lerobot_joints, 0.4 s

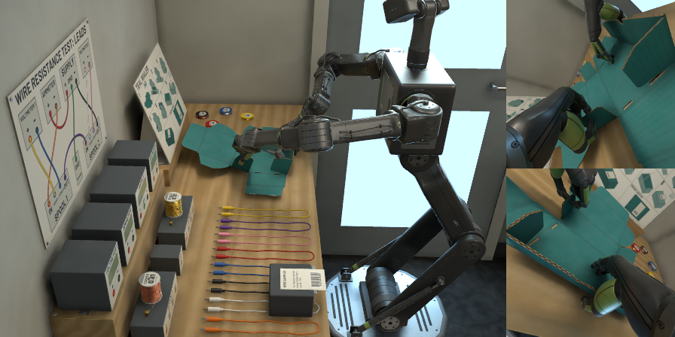R joints 63 52 -91 131 26 -83 91, 398 -172 14, -1 0 -100, 99 -12 -1, 62, tips 14 23 124, 21 106 124, 3 94 121, -13 106 121, -29 104 102. L joints 90 18 -118 73 -25 20 83, 572 -45 49, 39 -23 -89, 13 97 -20, 0, tips 17 -36 107, 20 -50 107, 6 -45 63, -10 -43 56, -22 -42 51. Torso joints 448. Base. Camera 486 1631 1051, 2 -85 -53, -100 -3 0
{"right_j1.pos": 63.1, "right_j2.pos": 52.2, "right_j3.pos": -91.2, "right_j4.pos": 130.6, "right_j5.pos": 26.2, "right_j6.pos": -83.2, "right_j7.pos": 91.1, "right_grip.pos": 65, "right_thumb_x.pos": 13.9, "right_thumb_y.pos": 22.7, "right_thumb_z.pos": 123.5, "right_index_x.pos": 20.8, "right_index_y.pos": 105.7, "right_index_z.pos": 123.9, "right_middle_x.pos": 3.4, "right_middle_y.pos": 93.6, "right_middle_z.pos": 120.9, "right_ring_x.pos": -12.7, "right_ring_y.pos": 106.5, "right_ring_z.pos": 121.1, "right_little_x.pos": -28.6, "right_little_y.pos": 104.4, "right_little_z.pos": 102.2, "left_j1.pos": 90.2, "left_j2.pos": 17.7, "left_j3.pos": -118.2, "left_j4.pos": 72.5, "left_j5.pos": -24.7, "left_j6.pos": 20.0, "left_j7.pos": 82.9, "left_grip.pos": 0, "left_thumb_x.pos": 16.7, "left_thumb_y.pos": -35.8, "left_thumb_z.pos": 106.9, "left_index_x.pos": 19.7, "left_index_y.pos": -49.5, "left_index_z.pos": 107.1, "left_middle_x.pos": 6.2, "left_middle_y.pos": -44.9, "left_middle_z.pos": 62.8, "left_ring_x.pos": -10.4, "left_ring_y.pos": -43.2, "left_ring_z.pos": 55.5, "left_little_x.pos": -22.0, "left_little_y.pos": -41.8, "left_little_z.pos": 50.7, "t1.pos": 447.7, "forward.pos": 0.0, "left.pos": 0.0, "turn_left.pos": 0.0}

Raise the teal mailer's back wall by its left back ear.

{"right_j1.pos": 62.4, "right_j2.pos": 51.7, "right_j3.pos": -91.7, "right_j4.pos": 128.2, "right_j5.pos": 29.0, "right_j6.pos": -81.9, "right_j7.pos": 90.2, "right_grip.pos": 63, "right_thumb_x.pos": 15.5, "right_thumb_y.pos": 23.1, "right_thumb_z.pos": 123.8, "right_index_x.pos": 21.0, "right_index_y.pos": 102.2, "right_index_z.pos": 125.0, "right_middle_x.pos": 7.3, "right_middle_y.pos": 94.2, "right_middle_z.pos": 122.7, "right_ring_x.pos": -12.7, "right_ring_y.pos": 106.5, "right_ring_z.pos": 121.1, "right_little_x.pos": -28.6, "right_little_y.pos": 104.5, "right_little_z.pos": 102.2, "left_j1.pos": 92.4, "left_j2.pos": 22.0, "left_j3.pos": -121.3, "left_j4.pos": 86.2, "left_j5.pos": -27.7, "left_j6.pos": 5.4, "left_j7.pos": 81.8, "left_grip.pos": 0, "left_thumb_x.pos": 19.7, "left_thumb_y.pos": -52.1, "left_thumb_z.pos": 95.9, "left_index_x.pos": 22.9, "left_index_y.pos": -37.4, "left_index_z.pos": 96.8, "left_middle_x.pos": 6.2, "left_middle_y.pos": -44.8, "left_middle_z.pos": 62.8, "left_ring_x.pos": -10.7, "left_ring_y.pos": -43.5, "left_ring_z.pos": 55.3, "left_little_x.pos": -21.4, "left_little_y.pos": -41.0, "left_little_z.pos": 50.8, "t1.pos": 447.2, "forward.pos": -0.1, "left.pos": 0.0, "turn_left.pos": 0.0}
